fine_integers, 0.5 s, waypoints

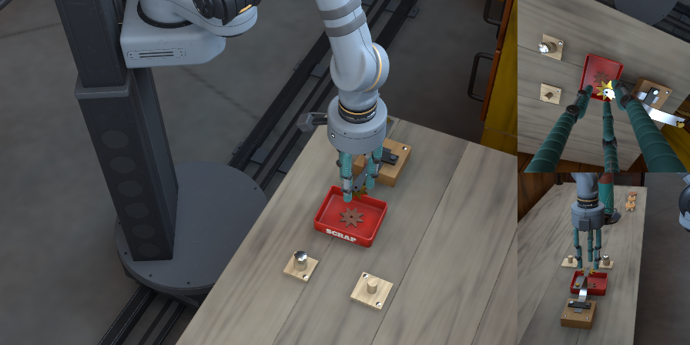R 396 -346 107, 0 2 -100, -54 84 1, 45. Base. Camera 280 -1242 1212, -4 64 -76, 100 -1 -6
39562,-34609,10654,-8890,30040,205,4473,0,0,0

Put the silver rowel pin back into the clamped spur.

33380,-41335,10351,-13029,28499,183,3601,-4,-8,-3
